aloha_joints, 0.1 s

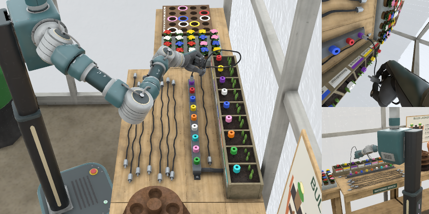R joints 51 50 -69 107 6 -54 -14, 646 -196 186, 72 -57 -40, 53 82 -21, 1, tips 16 35 105, 18 58 107, 6 45 63, -10 43 56, -22 42 50. Torso joints 764. Base. Camera -40 -1353 1192, 28 69 -67, 92 -40 -3
[0.894, 0.866, -1.200, 1.859, 0.103, -0.939, -0.241, 0.02, 0.016, 0.035, 0.105, 0.018, 0.058, 0.107, 0.006, 0.045, 0.063, -0.010, 0.043, 0.056, -0.022, 0.042, 0.050, 0.764, 0.000, 0.000, 0.000]

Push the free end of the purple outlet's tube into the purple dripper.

[0.809, 0.710, -1.117, 1.739, -0.193, -1.025, -0.003, 0.00, 0.020, 0.051, 0.096, 0.022, 0.042, 0.097, 0.006, 0.044, 0.063, -0.010, 0.042, 0.056, -0.021, 0.041, 0.051, 0.764, 0.000, 0.000, 0.000]
